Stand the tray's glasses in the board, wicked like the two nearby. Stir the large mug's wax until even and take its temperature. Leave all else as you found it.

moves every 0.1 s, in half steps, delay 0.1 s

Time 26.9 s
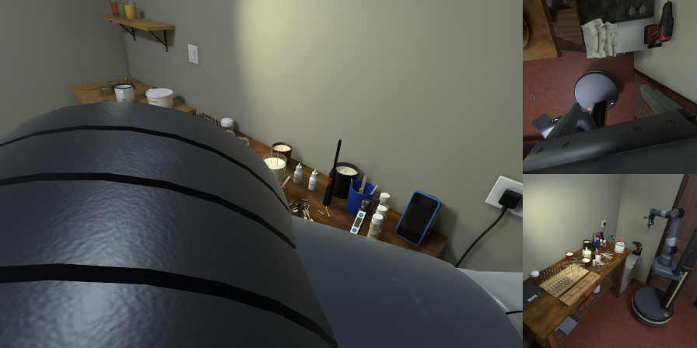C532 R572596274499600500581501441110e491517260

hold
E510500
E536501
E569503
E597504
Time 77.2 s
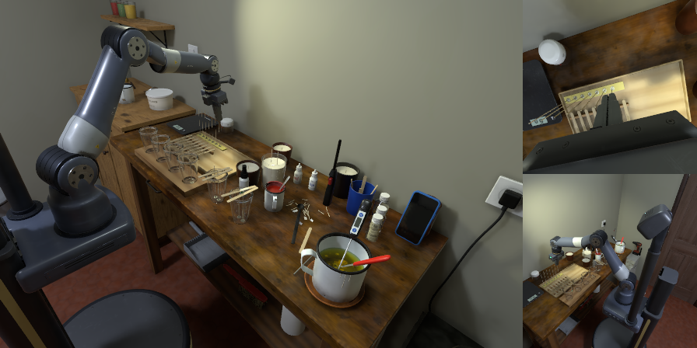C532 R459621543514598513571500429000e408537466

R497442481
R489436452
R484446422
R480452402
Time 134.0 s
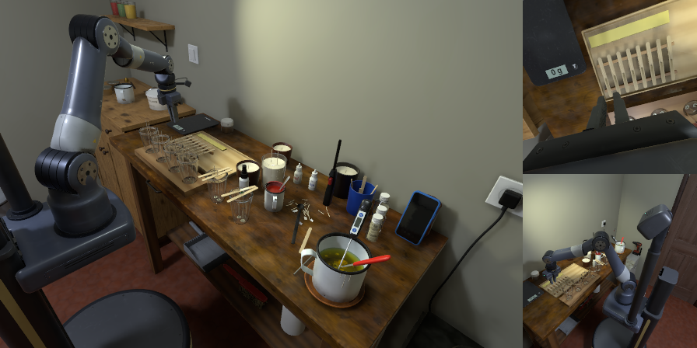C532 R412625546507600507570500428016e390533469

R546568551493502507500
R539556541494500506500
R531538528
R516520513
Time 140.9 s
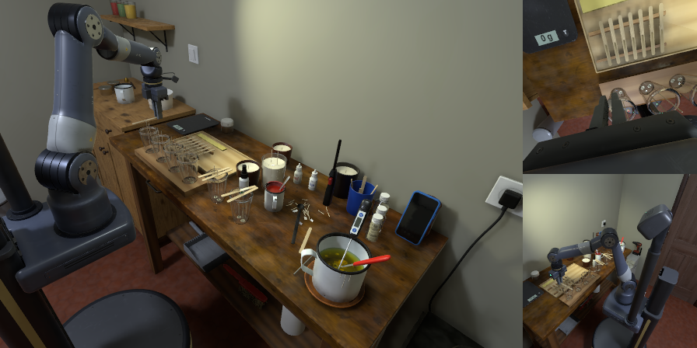C532 R399617533500600499573500432009e384524456

hold
hold
R501518497
R501538497
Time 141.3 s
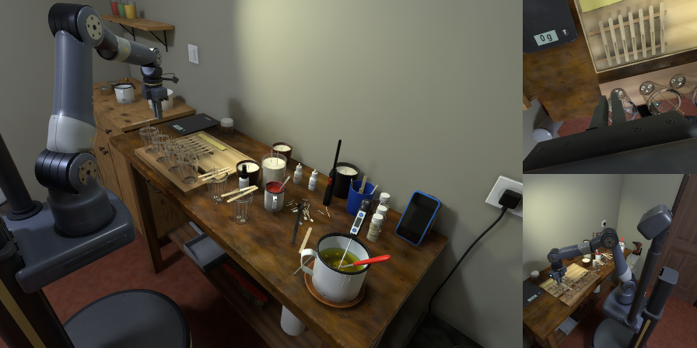C532 R399618533500600499573500432009e385525457

R500538500
R501524497
R501512497
R501506497500500500504
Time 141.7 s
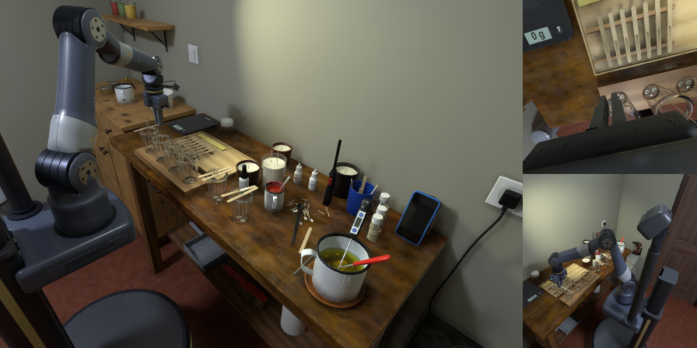C532 R399625533500600499573500432009e385526459

hold
hold
hold
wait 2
R518496512
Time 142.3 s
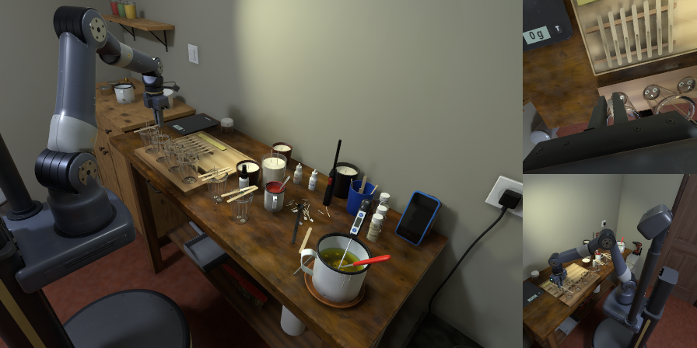C532 R399625533500600499573499432013e385526460

R537496526501502502503
R556516540
R564538549500504500500
R568548551
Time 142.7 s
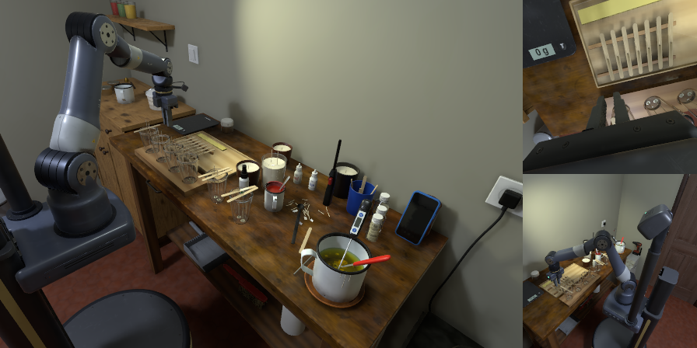C532 R408628540499600499572500431016e389530465

R569548550502504499500
R569548550502506499500
R566546548
R549540537502502499500
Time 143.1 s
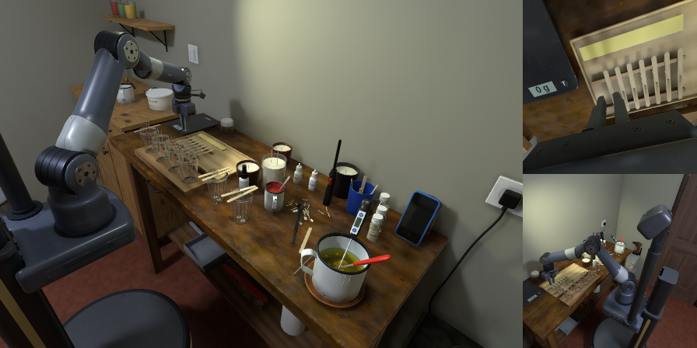C532 R423639552499600499570500429016e397542478

R534530525502502499500
R518516512
hold
hold
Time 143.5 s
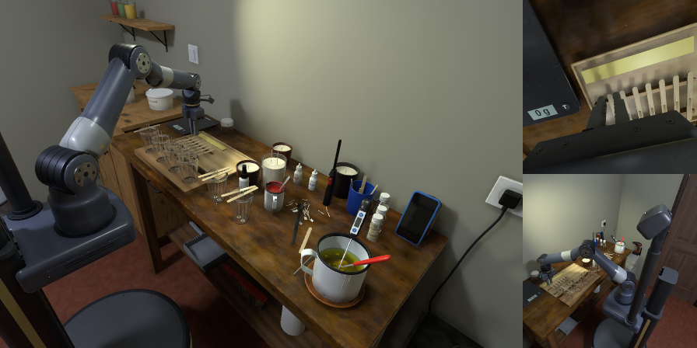C532 R429645557499600499569500428016e402551484

hold
hold
hold
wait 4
R499512498
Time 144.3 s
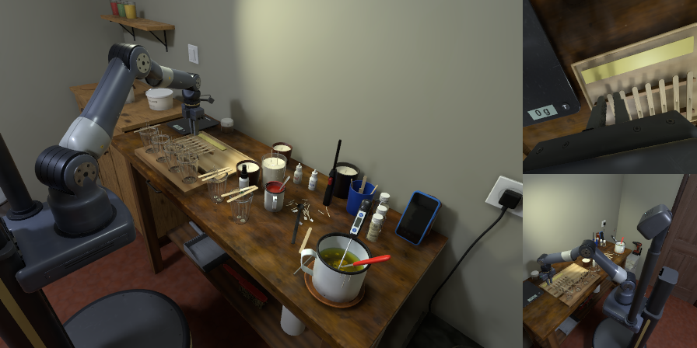C532 R429644557500600500569500428016e402551484

R499524498
R499524498
R499514498
R499508498
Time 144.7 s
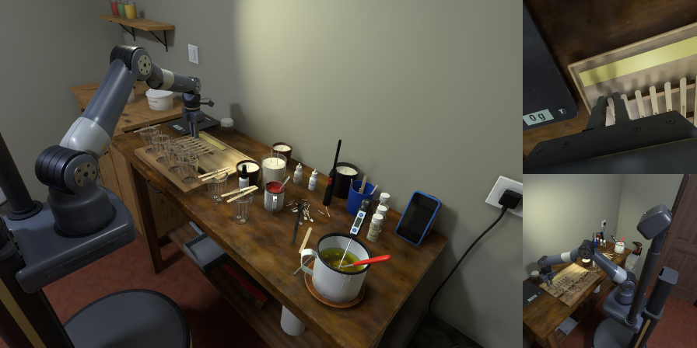C532 R429649557500600500569500428016e403552485

R501504497
hold
hold
R501498497500500500490
hold
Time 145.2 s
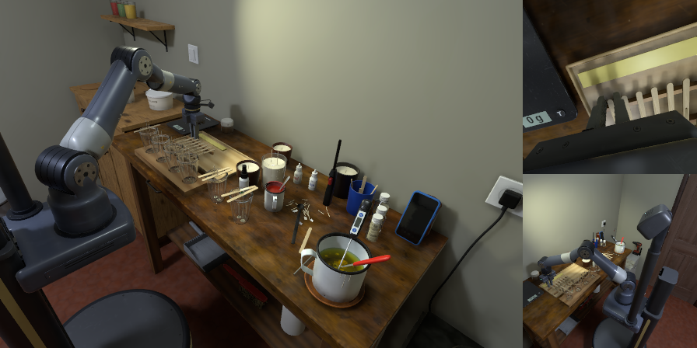C532 R429650557500600500569500428016e403553486

hold
hold
hold
hold
R498470497
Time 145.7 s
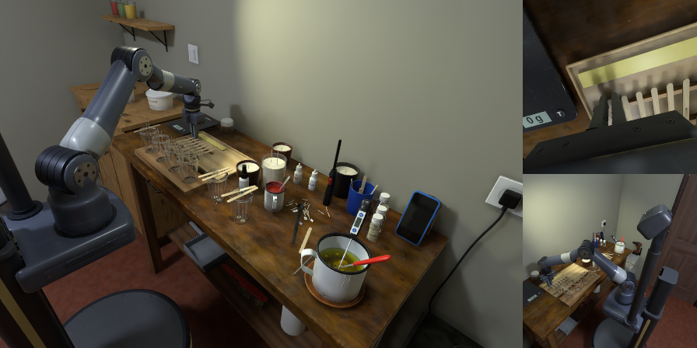C532 R429650557500600499569500428009e403553486

R498442497
R499416496
R499406496
R494400487
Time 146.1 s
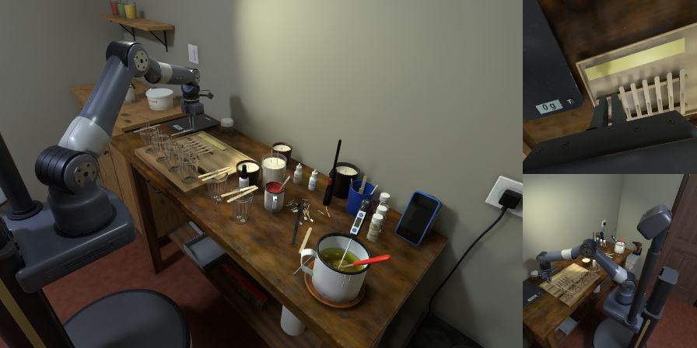C532 R429639557500600500569500428009e402549483

R483402475
R467420455500502500500
R453438437500504500500
R446456426500504500500
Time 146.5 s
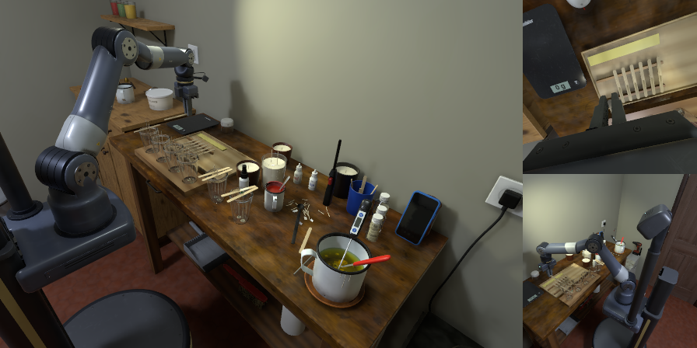C532 R424618550500600500569500427009e398539475

R442470421
R441486419
R442498421
R453508437498502501500
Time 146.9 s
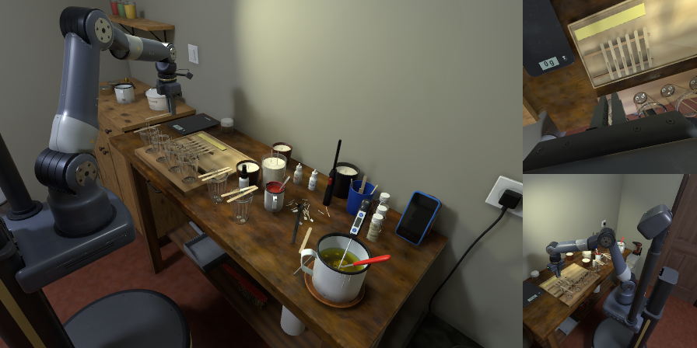C532 R411613534500600500568500426009e390526459

R467514457
R483510478
hold
R501500497
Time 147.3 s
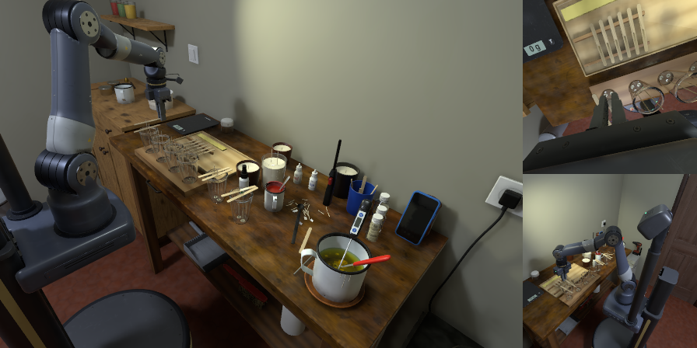C532 R405615526500600499567500426009e386522451

hold
hold
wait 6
R496498505
R492500510
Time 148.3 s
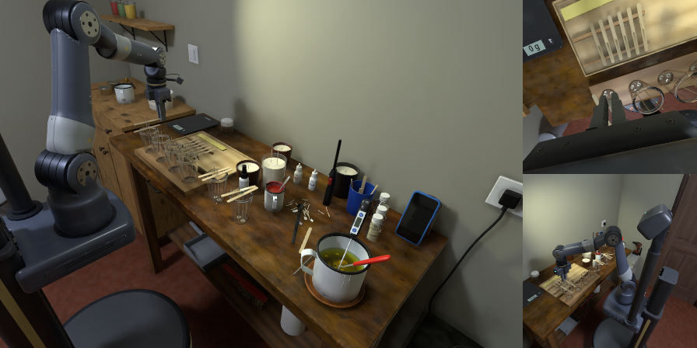C532 R405615526500600499567500426009e386522451

R494502509
R498502504
R500502500
R501504497
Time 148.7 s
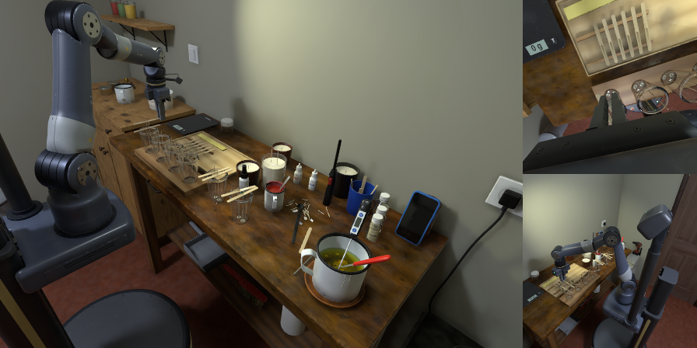C532 R404616528500600499567499426009e386523453

R501506497
R501506497
R501504497
hold
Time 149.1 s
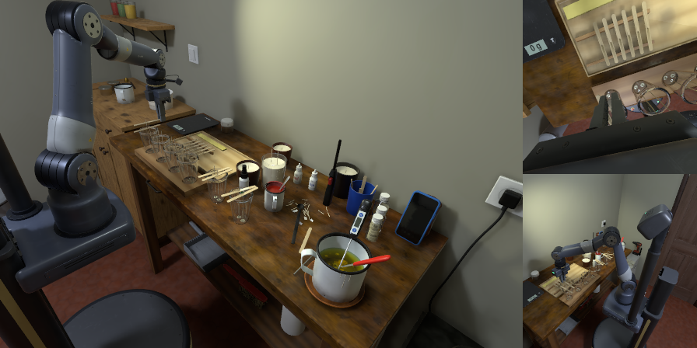C532 R404617528500600499567500426009e386523453

hold
hold
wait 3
R502520499
R502538499
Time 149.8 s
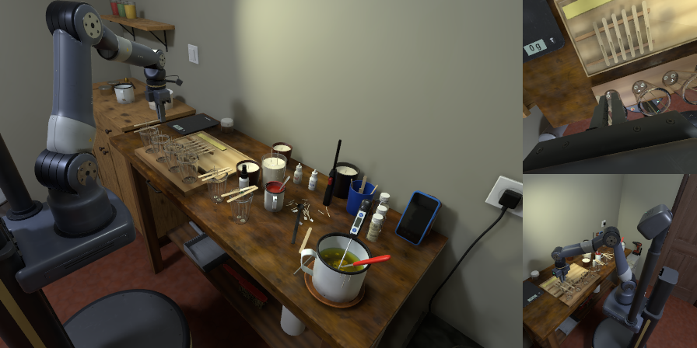C532 R404618528500600499567500426009e386523453

R501538497
R501524497
R501514497
R499506498502500499504
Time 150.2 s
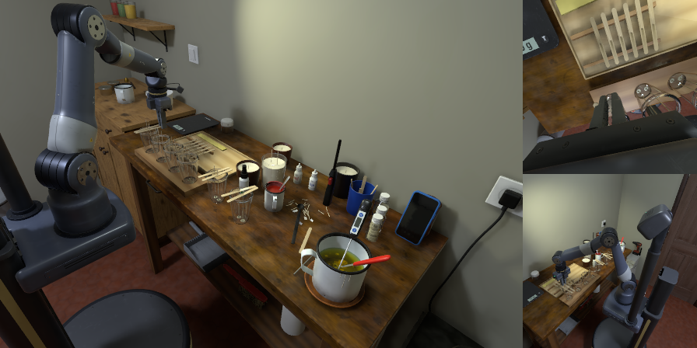C532 R404625528500600499567500426009e386525456

R499502498
hold
hold
hold
R518494512
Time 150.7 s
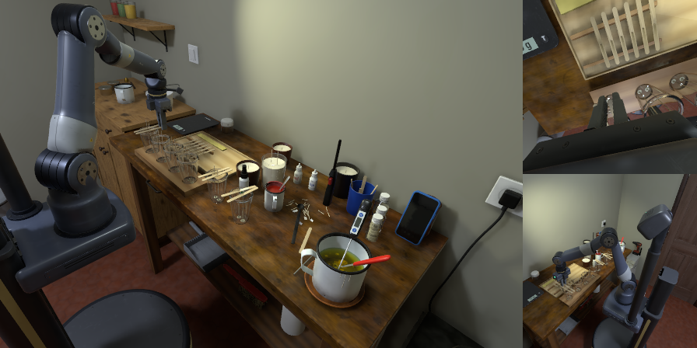C532 R404626528500600500567500426013e386525457

R538494528501498502503
R554514541
R563536547500498500500
R569548553
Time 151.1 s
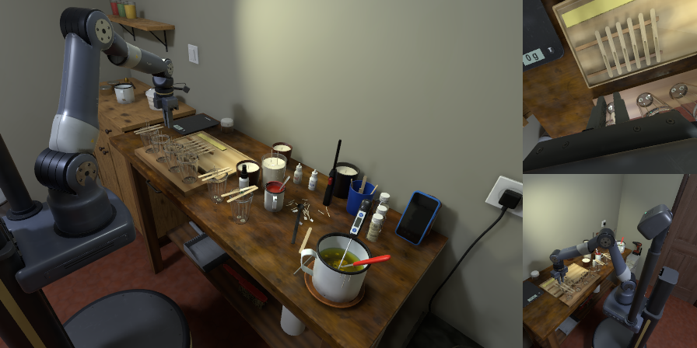C532 R411626534499600500568500426016e390528462

R572550553500498500500
R568548551500498500500
R563544547502498499500
R550540539502498499500
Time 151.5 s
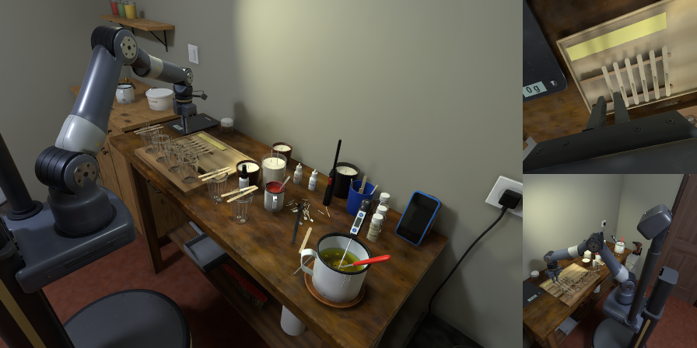C532 R424636544499600499569500427016e399540475

R532530527
R516516513
hold
hold
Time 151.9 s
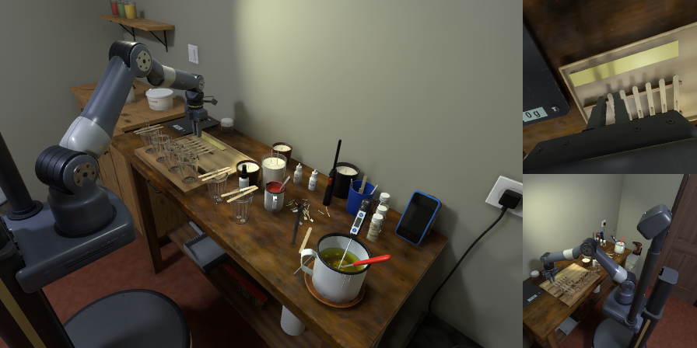C532 R433644552499600499569500428016e404549482

hold
R501498497
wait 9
R498512497
R496524498
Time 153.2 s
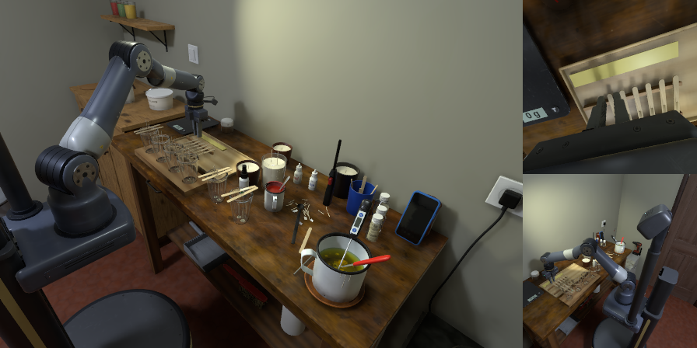C532 R433644552499600500569500428016e404549482

R499524498
R502514499
R501508497
hold
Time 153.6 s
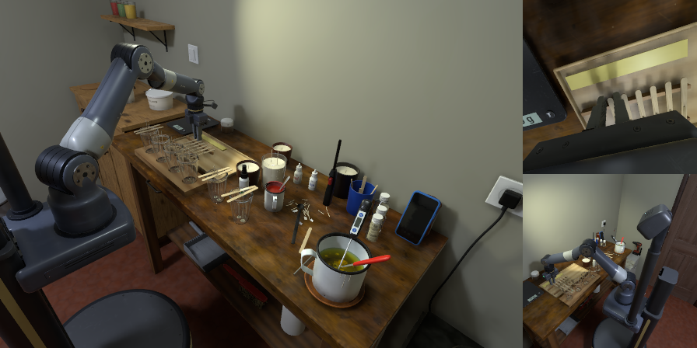C532 R433649552499600499569500428016e405550483

R499500498
R501498497500500500491
R501498497
hold
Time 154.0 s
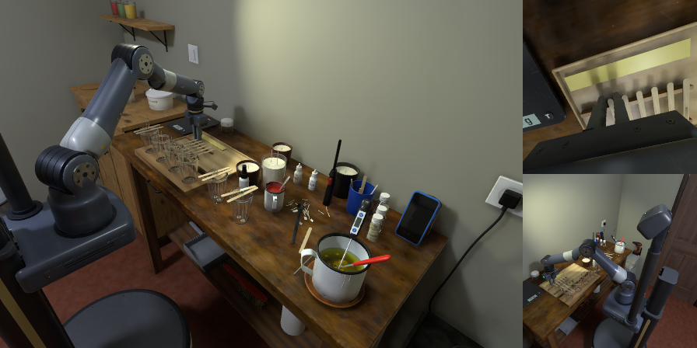C532 R433650552499600499569500428011e405551483

hold
hold
R501498497500500500497
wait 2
R498470497
R498438497
